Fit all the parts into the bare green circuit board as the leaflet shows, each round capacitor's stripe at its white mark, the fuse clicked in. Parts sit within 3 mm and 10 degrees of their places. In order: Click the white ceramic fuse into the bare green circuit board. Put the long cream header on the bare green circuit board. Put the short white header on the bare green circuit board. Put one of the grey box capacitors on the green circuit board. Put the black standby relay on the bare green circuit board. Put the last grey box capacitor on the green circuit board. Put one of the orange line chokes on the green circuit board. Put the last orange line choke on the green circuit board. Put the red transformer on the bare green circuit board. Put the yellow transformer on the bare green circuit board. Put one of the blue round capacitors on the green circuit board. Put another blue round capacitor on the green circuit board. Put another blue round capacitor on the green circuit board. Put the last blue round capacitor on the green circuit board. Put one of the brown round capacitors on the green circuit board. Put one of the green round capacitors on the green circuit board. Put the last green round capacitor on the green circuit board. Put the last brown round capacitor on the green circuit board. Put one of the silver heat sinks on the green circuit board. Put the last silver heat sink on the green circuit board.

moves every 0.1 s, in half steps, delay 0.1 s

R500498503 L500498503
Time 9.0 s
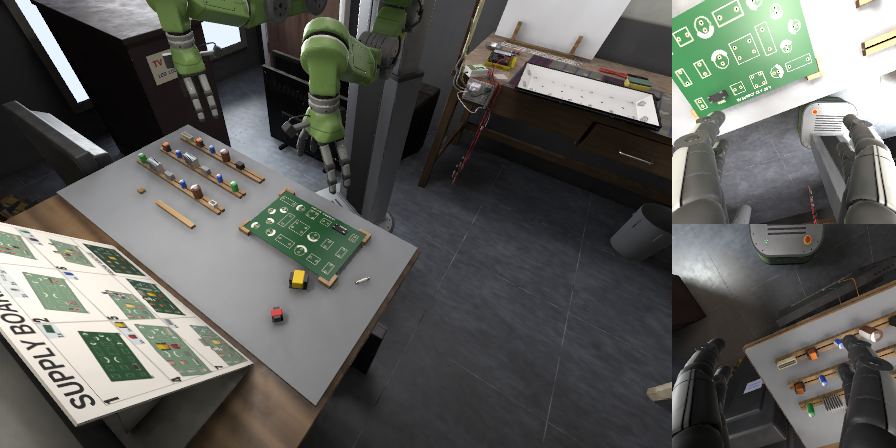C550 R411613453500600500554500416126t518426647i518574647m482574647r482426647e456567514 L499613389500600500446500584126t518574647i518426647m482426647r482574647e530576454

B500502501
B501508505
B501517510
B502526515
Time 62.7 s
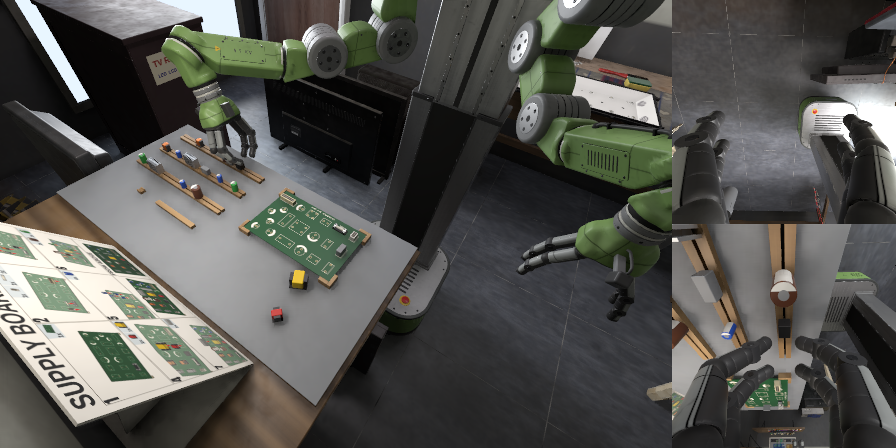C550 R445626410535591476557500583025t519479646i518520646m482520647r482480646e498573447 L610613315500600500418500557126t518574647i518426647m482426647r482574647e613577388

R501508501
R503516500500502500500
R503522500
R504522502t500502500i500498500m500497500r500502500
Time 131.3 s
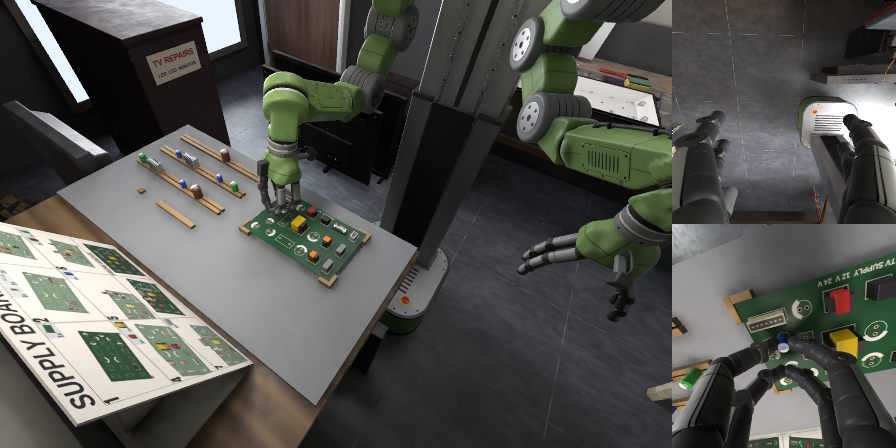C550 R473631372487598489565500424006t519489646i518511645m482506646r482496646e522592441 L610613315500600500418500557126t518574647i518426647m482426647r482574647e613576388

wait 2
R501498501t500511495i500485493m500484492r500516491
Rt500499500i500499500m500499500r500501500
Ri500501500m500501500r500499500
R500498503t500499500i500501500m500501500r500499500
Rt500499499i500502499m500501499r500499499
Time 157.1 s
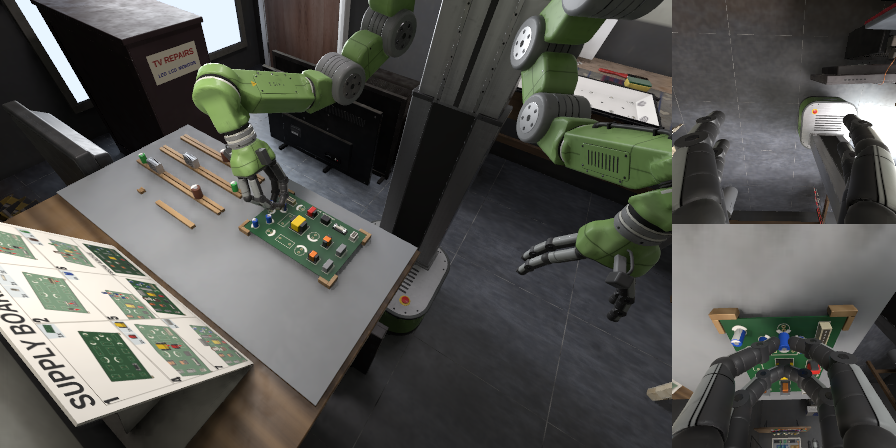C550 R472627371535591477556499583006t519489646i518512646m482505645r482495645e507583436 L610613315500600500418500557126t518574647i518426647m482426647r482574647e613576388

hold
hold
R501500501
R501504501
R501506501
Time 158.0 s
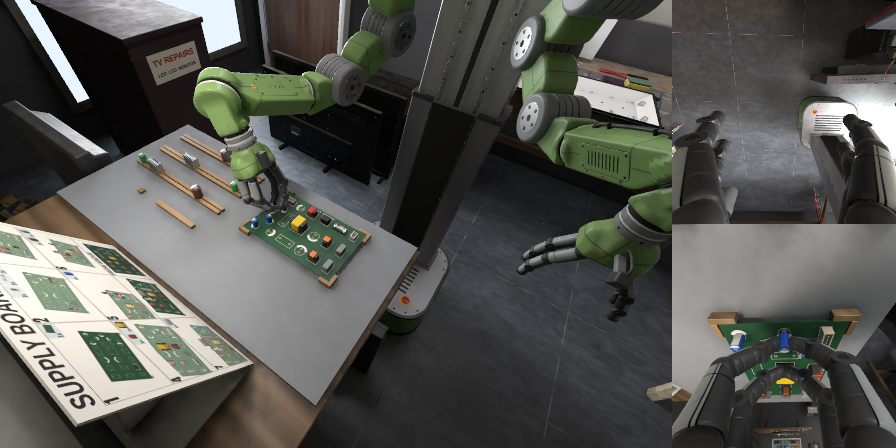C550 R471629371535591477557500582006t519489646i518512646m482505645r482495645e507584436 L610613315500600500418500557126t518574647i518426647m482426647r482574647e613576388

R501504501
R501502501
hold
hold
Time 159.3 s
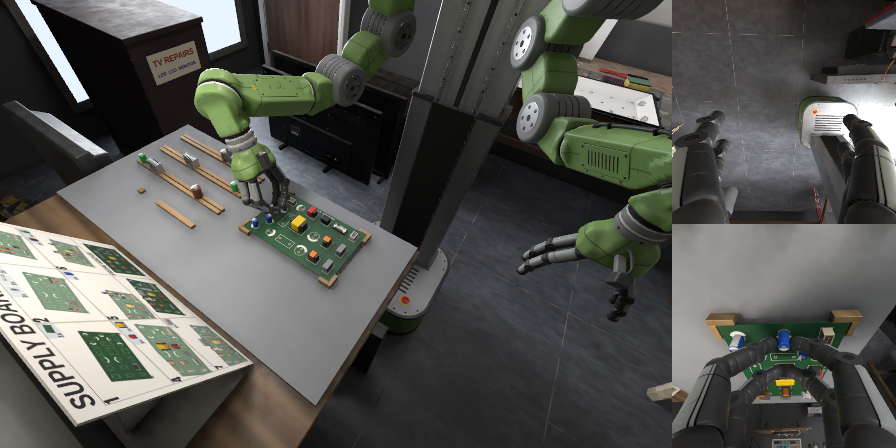C550 R472629371535591476557500582017t519484646i518517646m482511645r482489645e508585436 L610613315500600500418500557126t518574647i518426647m482426647r482574647e613576388

R490462504499506501500t500493501i500508501m500511501r500489501
R471468507500514503500t500495500i500505500
R448482511503526503500
R418492517505540503500
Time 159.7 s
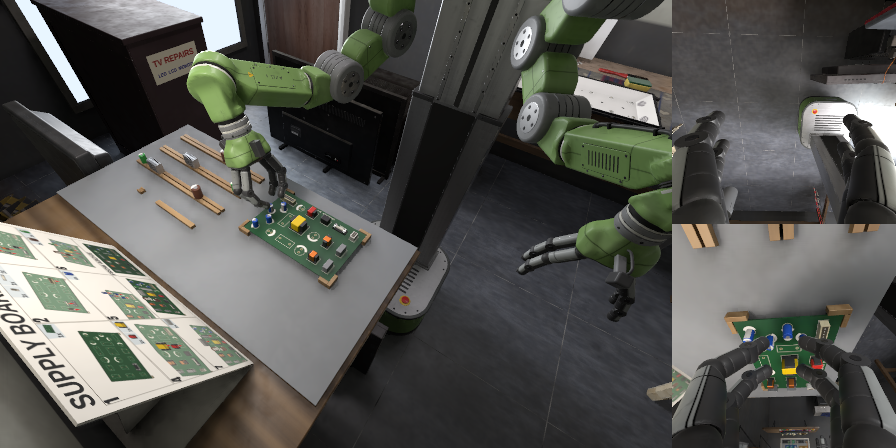C550 R467623372532591474563500578032t519477647i518524646m482523647r482477646e506582436 L610613315500600500418500557126t518574647i518426647m482426647r482574647e613576388

R395498521507550505500
R378500526508558506500
R374500527508560506500
R385498525507556507500
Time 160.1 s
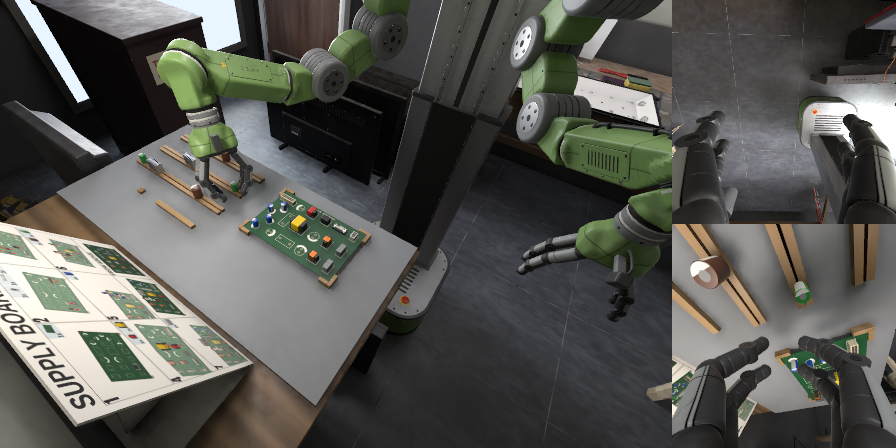C550 R444623376519593469587499549032t519476646i518524646m482524647r482476647e498582435 L610613315500600500418500557126t518574647i518426647m482426647r482574647e613576388

R405498520505548506500
R434498516504534504500
R461498511503520503500
R483498505501510501500
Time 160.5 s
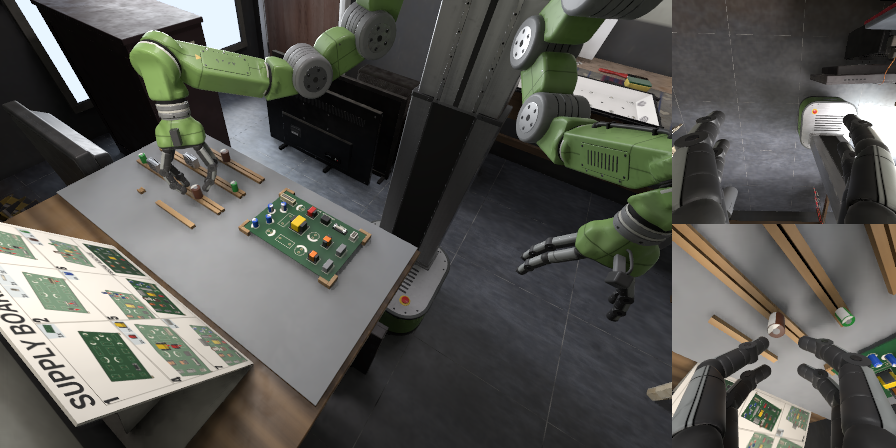C550 R425623380507595469598499521032t519476646i518524646m482524647r482476647e488579434 L609613315500600500418500557126t518574647i518426647m482426647r482574647e613576388

hold
hold
hold
hold
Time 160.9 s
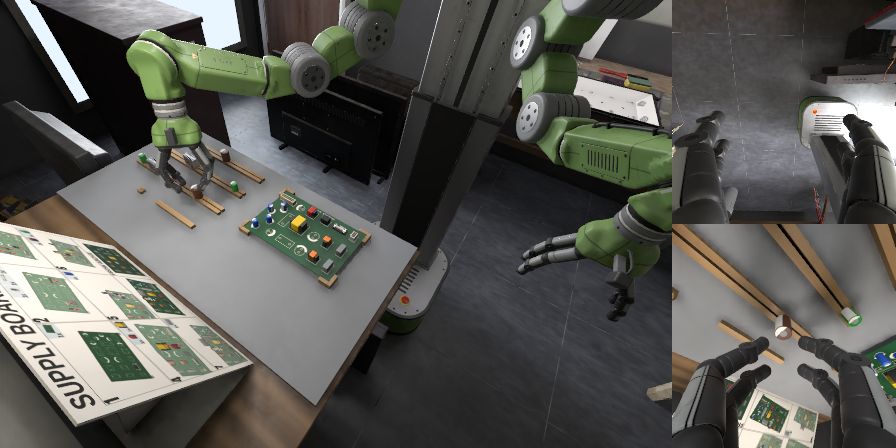C550 R424623380506595469598500518032t519476646i518524646m482524647r482476647e487579434 L610613315500600500418500557126t518574647i518426647m482426647r482574647e613576388

R501508501
R501518501
R501524501
R501522501t500502500i500498500m500497500r500503500
R501514501t500508500i500492500m500491500r500508500
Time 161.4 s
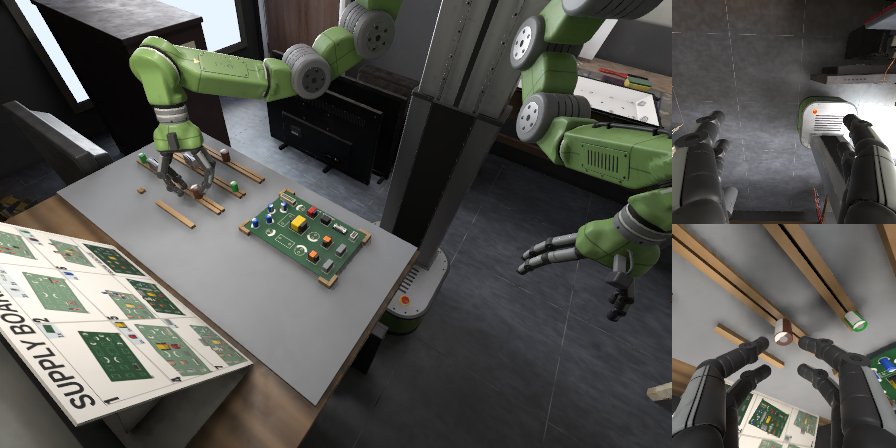C550 R424626380506595469598500518032t519476646i518524646m482524647r482476647e487580434 L610613315500600500418500557126t518574647i518426647m482426647r482574647e613576388

R501508501t500512500i500489500m500488500r500512500
Rt500511500i500489500m500493500r500511500
Rt500499500i500501500m500494500r500505500
Rt500505498i500493497m500494498r500505498
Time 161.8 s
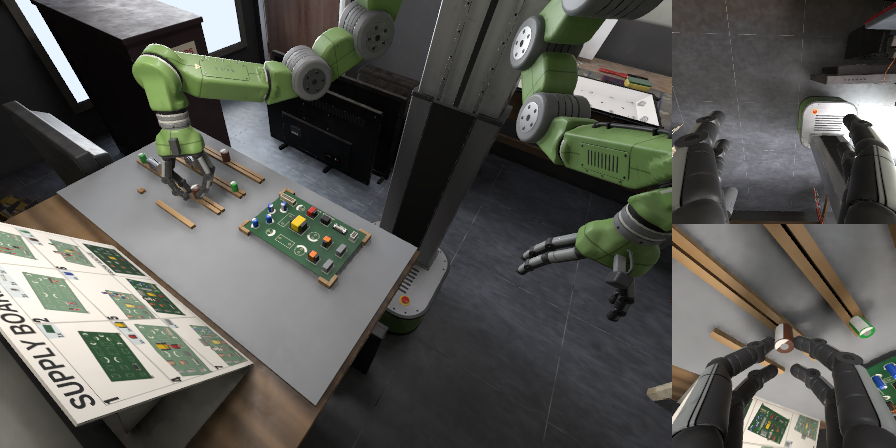C550 R423628380506595469598500518017t519484647i518518647m482514647r482486647e488580434 L610613315500600500418500557126t518574647i518426647m482426647r482574647e613576388

Rt500513494i500481492m500483492r500515493
Rt500521490i500471486m500475486r500524486
Rt500523488i500468483m500476485r500524485
R503490503t500523488i500468483
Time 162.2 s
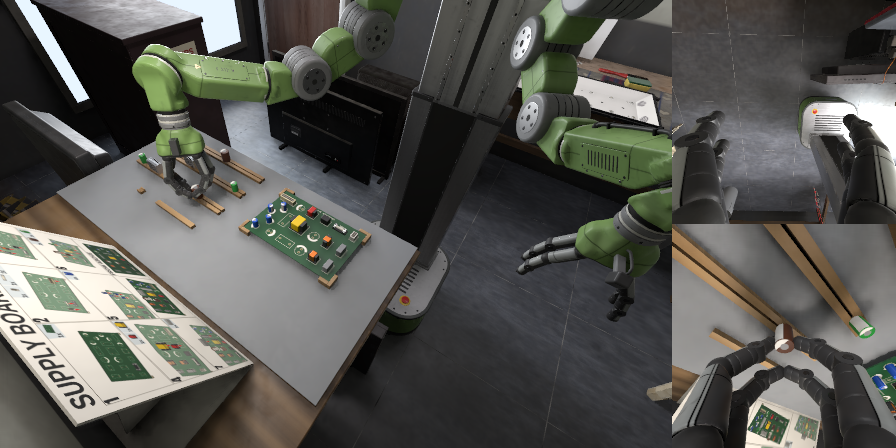C550 R423628380506595469598500518016t519485646i518517646m482505643r482494644e488581434 L609613315500600500418500557126t518574647i518426647m482426647r482574647e613576388

R504480502500502500500t500523489i500467483m500478487r500522487
R510466496501506501500
R519458488500512500500
R535462479500524500500
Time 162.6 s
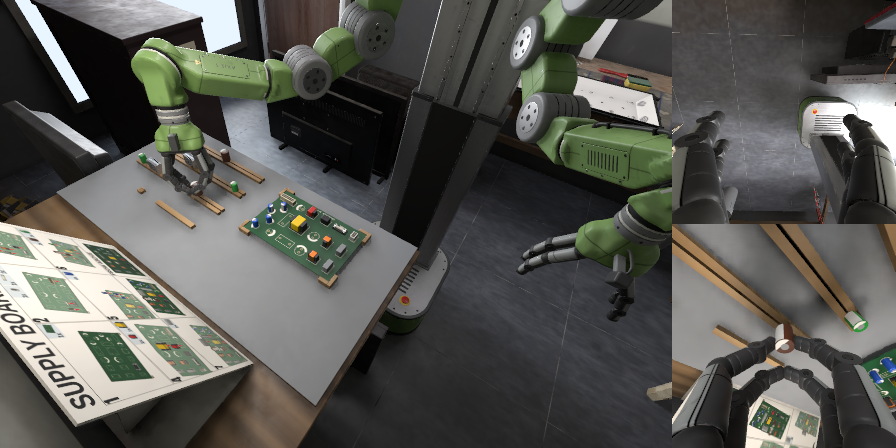C550 R424625380505595470599500516015t519486646i518517646m482505643r482495643e488580434 L609613316500600500418500557126t518574647i518426647m482426647r482574647e613576388

R554476468500538500500
R575488455500554500500
R591496443500566500500
R604500436499576499500
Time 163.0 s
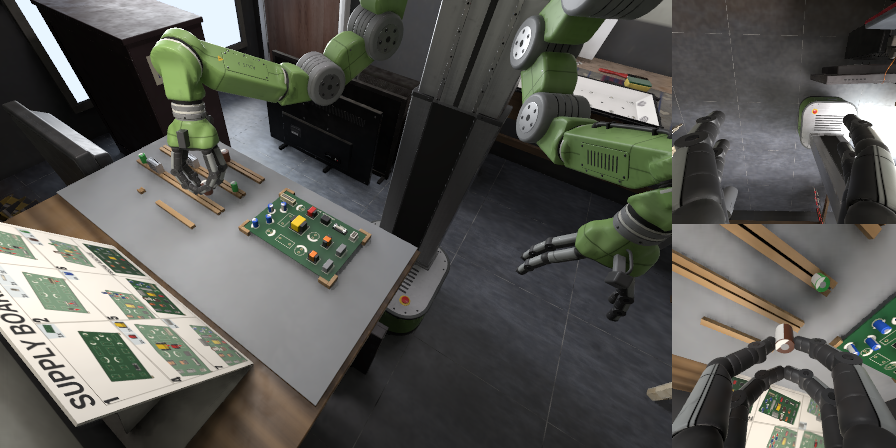C550 R434619373496595469599501489015t519486646i518517646m482505643r482495643e498584433 L609613316500600500418500557126t518574647i518426647m482426647r482574647e613576388

R611500432499580499500
R614500433499584499500
R614498435499584499500
R610498439499580499500
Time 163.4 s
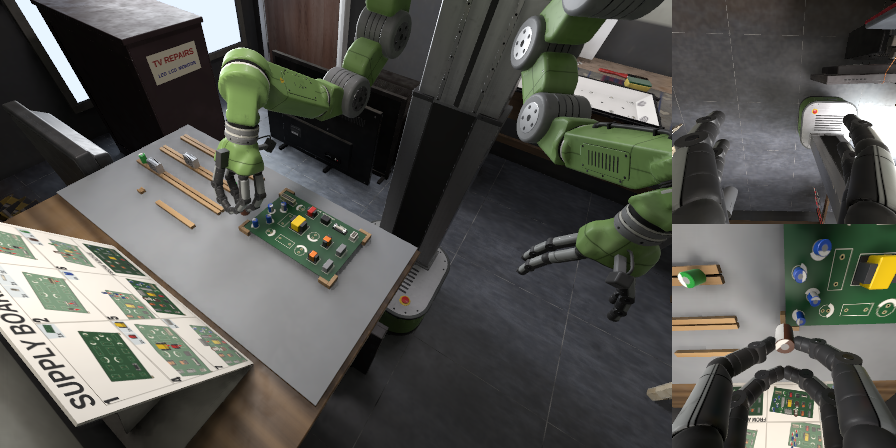C550 R457619359479595476577501436015t519486646i518517646m482505643r482495643e513590431 L610613315500600500418500557126t518574647i518426647m482426647r482574647e613576388

R601500445499572499500
R583504455499560499500
R566506465499548499500
R544514480500532497500
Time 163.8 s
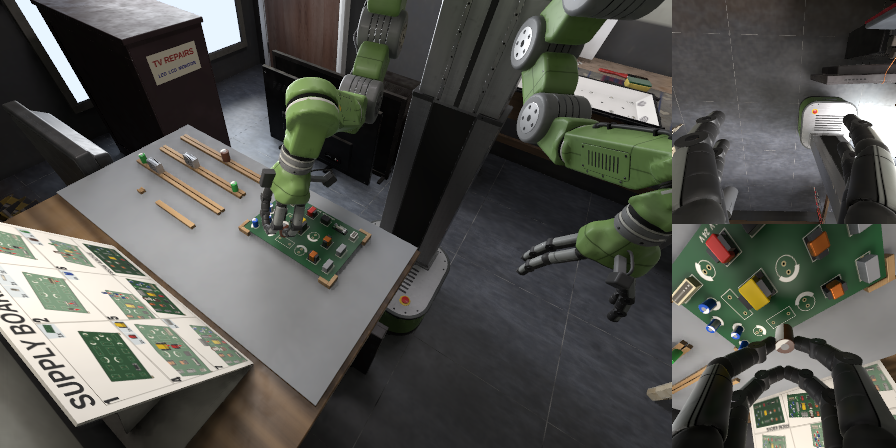C550 R478620347470595489534500406015t519486646i518517646m482505643r482495643e520589422 L610613315500600500418500557126t518574647i518426647m482426647r482574647e613576388

R525520489500518497500
R510522496499508499500
R503518500
R500510503
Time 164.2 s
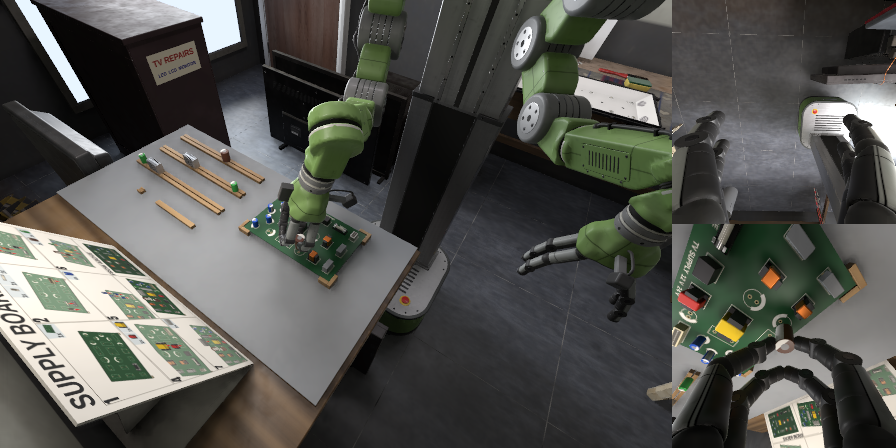C550 R485624344469595495518500402015t519486646i518517646m482505643r482495643e522588418 L610613315500600500418500557126t518574647i518426647m482426647r482574647e613576388

R498504504
hold
hold
hold
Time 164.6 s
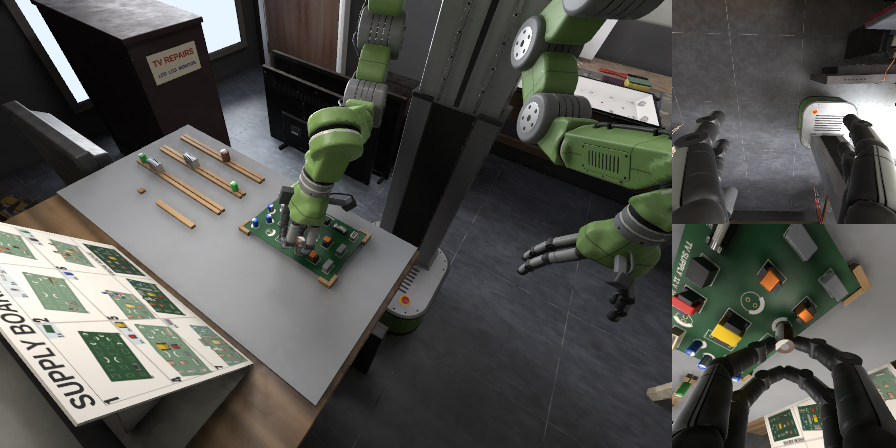C550 R484625344470595494518500402015t519486646i518517646m482505643r482495643e522589419 L610613315500600500418500557126t518574647i518426647m482426647r482574647e613576388

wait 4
R498500504
R497502505
R497504505
R498504504
R500506503
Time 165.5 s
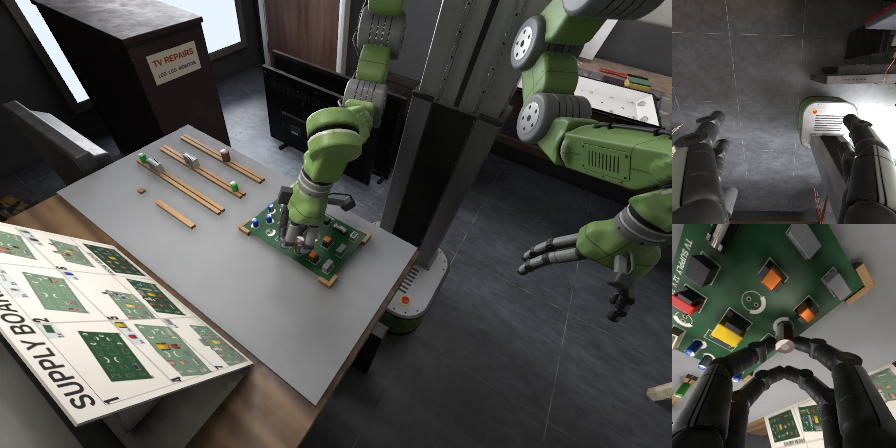C550 R484626344470595494518500402015t519486646i518517646m482505643r482495643e522590419 L610613315500600500418500557126t518574647i518426647m482426647r482574647e613576388

R501506501
R501506501
R500504503
hold
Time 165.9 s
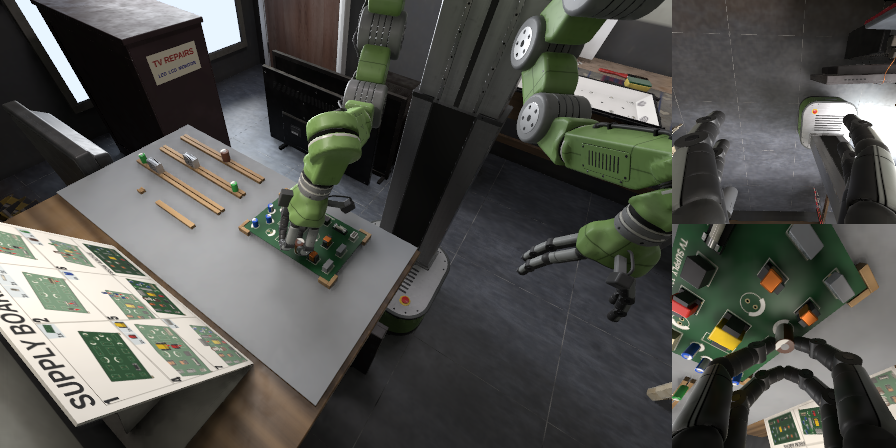C550 R484628344470595494518500402015t519486646i518517646m482505643r482495643e522590420 L610613315500600500418500557126t518574647i518426647m482426647r482574647e613576388

hold
Rt500512495i500482493m500488494r500512494
R500498503t500499500i500499500m500499500r500501500
Ri500501500m500501500r500499500
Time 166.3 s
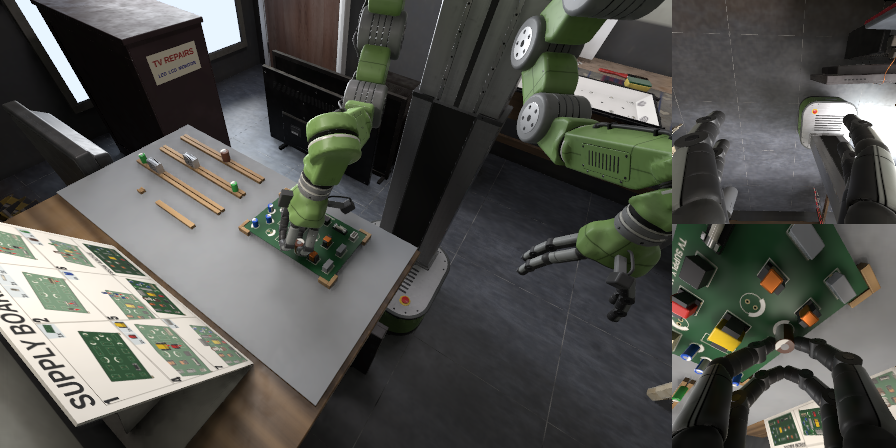C550 R484628345470595494518500402016t519485646i518517647m482505643r482494644e522590420 L610613315500600500418500557126t518574647i518426647m482426647r482574647e613576388

Rt500499500i500501500m500501500r500499500
Rt500499500i500502500m500502500r500499500
R500498503t500498500i500502500m500502500r500498500
R500492503t500493500i500506500m500510501r500490501
R500482503t500498500i500502500m500508502r500492502
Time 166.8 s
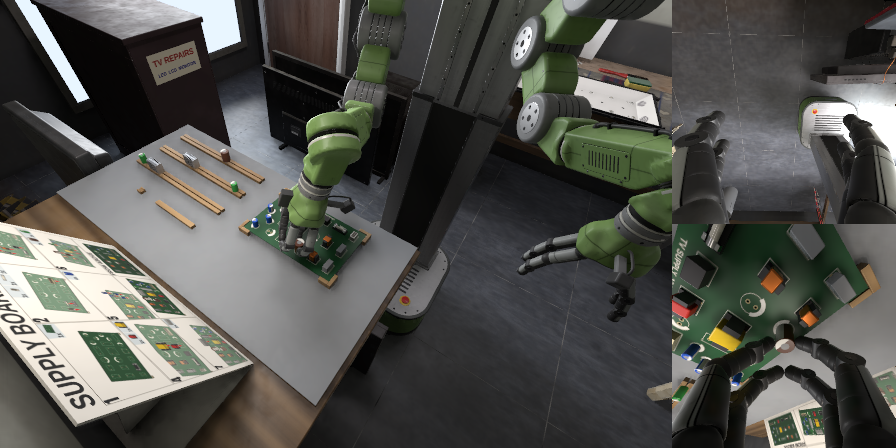C550 R484628345470595494518500402022t519482647i518520647m482508644r482491644e522590420 L610613315500600500418500557126t518574647i518426647m482426647r482574647e613576388

R500470503t500498500i500501500m500510502r500491502
R498462504i500498500r500494502
R492470509500506500500m500505501
R485484519500512500500
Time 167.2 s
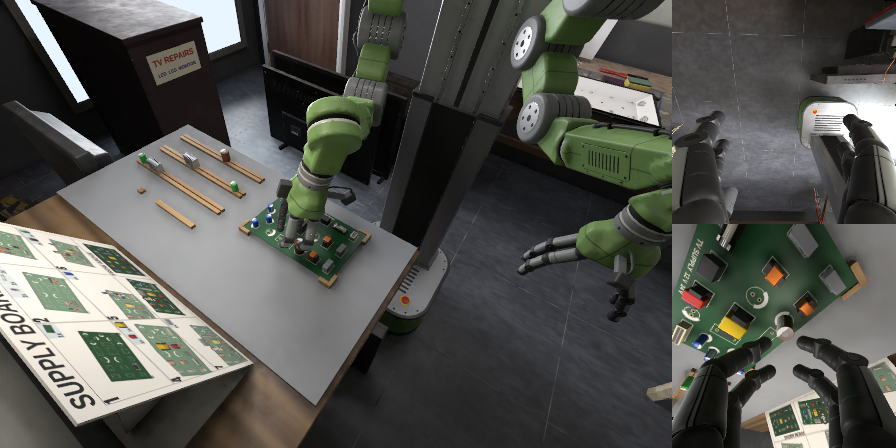C550 R484621345470595494518499402027t519479647i518522647m482519646r482481646e522588419 L610613315500600500418500557126t518574647i518426647m482426647r482574647e613576388

R470494535500520500500r500498500
R452498554500532500500r500499500
R434498576500544500500
R418500592503556500500
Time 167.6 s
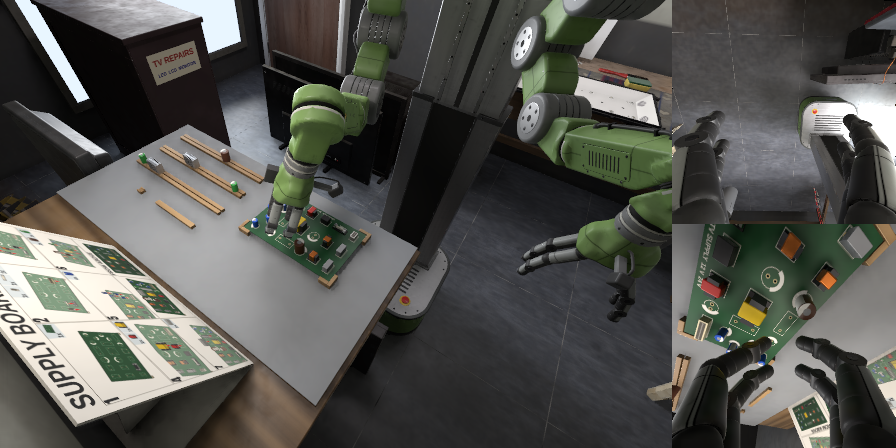C550 R476620354469595500499499400026t519479647i518521647m482520646r482479647e520588421 L610613315500600500418500557126t518574647i518426647m482426647r482574647e613576388

R411500604503564500500
R406498608500566500500
R408500607500564500500
R415500597501560501500
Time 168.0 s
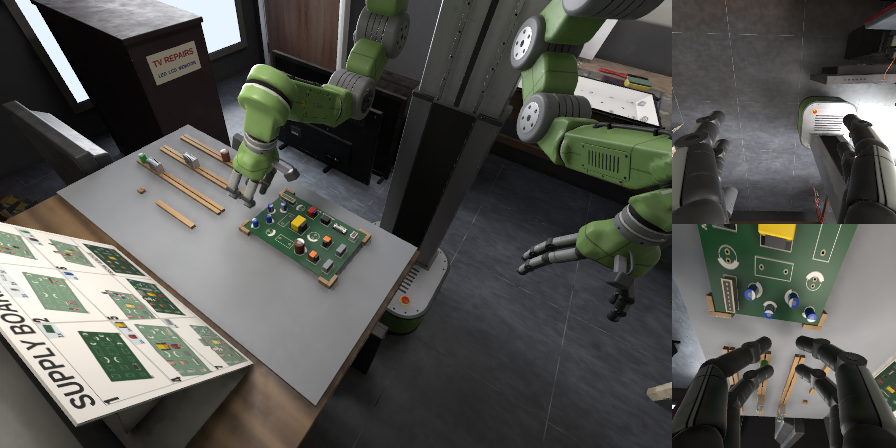C550 R457620376473595513455499411026t519479647i518521647m482520646r482479647e514589427 L610613315500600500418500557126t518574647i518426647m482426647r482574647e613576388

R430500581501552501500
R447500564501540501500
R465506545503526500500
R480512526501516501500
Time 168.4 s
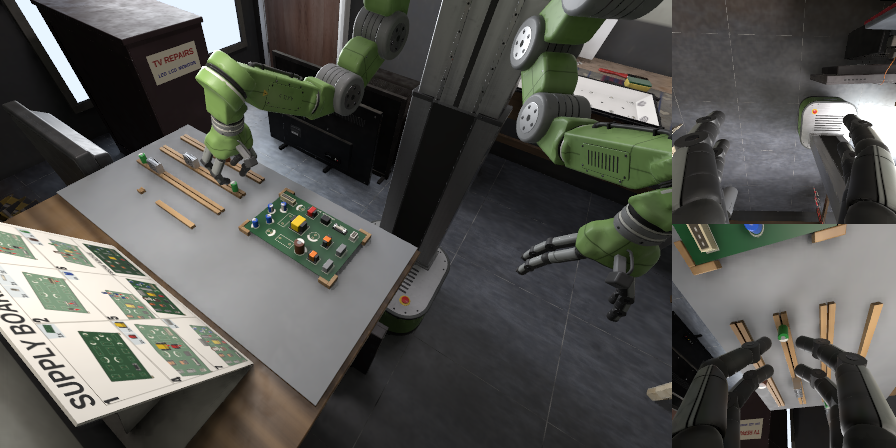C550 R443621391479595522427500431026t519479647i518521647m482520646r482479647e507587430 L610613315500600500418500557126t518574647i518426647m482426647r482574647e613576388

R492514512
R497514505
R500508503500500500500
R501504501
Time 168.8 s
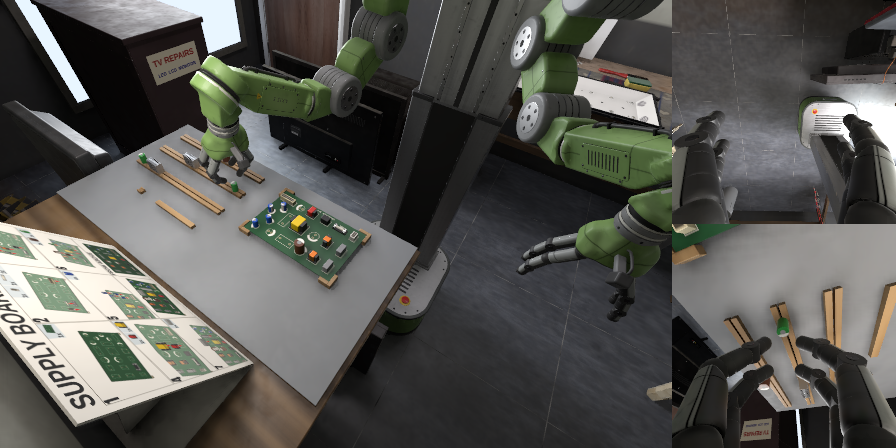C550 R441624394480595524424500435026t519479647i518521647m482520646r482479647e506589431 L610613315500600500418500557126t518574647i518426647m482426647r482574647e613576388

hold
hold
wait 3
R503498500
hold
